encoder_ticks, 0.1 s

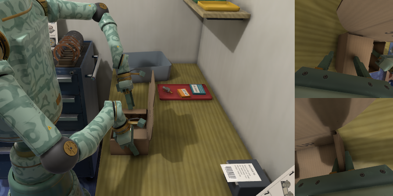R joints 41 24 -76 96 47 -93 103, 435 -91 822, 40 -3 -92, -6 -100 0, 9. L joints 86 42 -123 107 70 -33 81, 428 133 892, 21 -42 -88, -16 -91 39, 62. Torso joints 413. Base. Camera 391 -805 1507, 10 85 -52, 99 -10 3
2514,2322,1180,3141,2578,989,3221,9,3029,2530,649,3266,2846,1670,2972,62,413,0,0,2048

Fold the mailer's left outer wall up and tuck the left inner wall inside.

2510,2329,1169,3142,2546,1020,3209,0,3012,2461,666,3257,2810,1544,3124,56,413,0,0,2048
